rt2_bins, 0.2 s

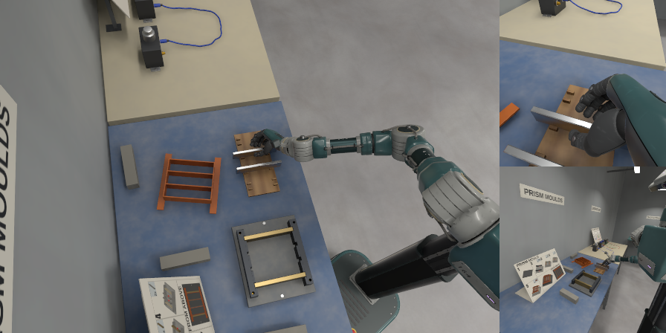R 151 -696 54, 53 -24 -81, -42 -91 -1, 26, tips 15 26 124, 21 67 125, 4 67 125, -13 68 122, -27 70 109. Base. Camera 645 -264 1294, -32 -28 -91, -78 61 8

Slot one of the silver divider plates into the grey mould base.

0 128 128 119 128 128 128 185 128 128 128 128 128 128 128 128 128 128 128 128 128 128 128 128 128 128
